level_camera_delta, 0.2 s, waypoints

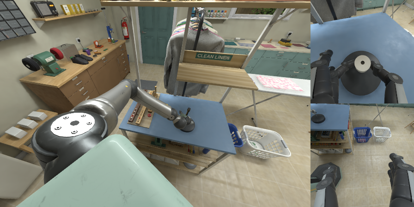R 596 434 -274, 22 73 64, 97 -11 -21, 126, tips 0 -75 145, 23 74 147, 0 74 147, -23 74 147. L 257 683 492, 47 65 59, 78 1 -63, 30, tips 0 25 145, 23 -78 145, 0 -22 146, -23 -78 145. Base. Head 42 46. Camera 1614, 0 72 70, 100 0 0

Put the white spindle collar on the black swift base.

R500500500500500500500 L500504500500500499484t500489497i500499500m500516495r500499500 B500500500 E496500
